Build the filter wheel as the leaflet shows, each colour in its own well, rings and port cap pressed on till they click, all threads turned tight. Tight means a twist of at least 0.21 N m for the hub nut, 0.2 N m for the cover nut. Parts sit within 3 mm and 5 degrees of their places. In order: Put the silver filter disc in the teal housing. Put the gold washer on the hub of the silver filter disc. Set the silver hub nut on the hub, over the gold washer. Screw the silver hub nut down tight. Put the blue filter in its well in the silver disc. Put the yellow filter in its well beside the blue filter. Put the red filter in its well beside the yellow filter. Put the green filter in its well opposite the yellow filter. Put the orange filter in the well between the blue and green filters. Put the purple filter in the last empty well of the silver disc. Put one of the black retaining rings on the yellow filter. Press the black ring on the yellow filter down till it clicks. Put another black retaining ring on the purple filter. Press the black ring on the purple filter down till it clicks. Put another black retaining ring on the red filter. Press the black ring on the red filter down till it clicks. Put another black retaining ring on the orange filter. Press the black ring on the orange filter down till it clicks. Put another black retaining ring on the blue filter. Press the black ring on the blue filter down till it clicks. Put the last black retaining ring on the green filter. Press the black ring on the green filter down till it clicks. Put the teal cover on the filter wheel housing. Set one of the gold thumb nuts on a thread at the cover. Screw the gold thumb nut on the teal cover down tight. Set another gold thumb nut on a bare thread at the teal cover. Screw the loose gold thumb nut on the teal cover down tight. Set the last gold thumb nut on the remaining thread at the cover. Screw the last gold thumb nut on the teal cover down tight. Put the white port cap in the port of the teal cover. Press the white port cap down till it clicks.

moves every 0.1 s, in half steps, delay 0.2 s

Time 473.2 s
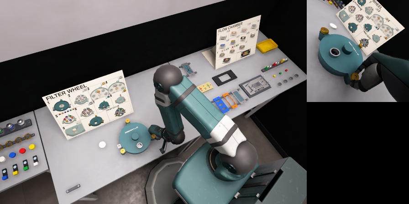C561 R521762338500600500428500570008t514530624i515563625m507543571e521628344

Rt505531487i506468485m500500497
Rm500500497
R500500500m500500497
Rm500500497
hold
Rt502515496i502486496m500500501
Rt500501499i500499499m500500503
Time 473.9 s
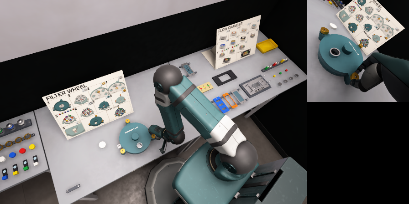C561 R521762338500600500428500570008t514530624i516563625m507544566e521628344

Rt499495500i500505500m500500504
Rt496496500i504503500m500500504
Rt490500500i509500500
Rt487505500i513495500m500500502
Rt488508500i512493500m500500502
Rt495509500i505492499
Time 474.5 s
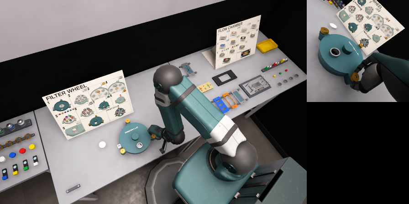C561 R521762338500600500428500570013t508527624i522566626m507543571e521628344

Rt504512499i497488497m500501502
Rt512515498i492485495
Rt515510499i493488496
hold
Rt514509498i494489496
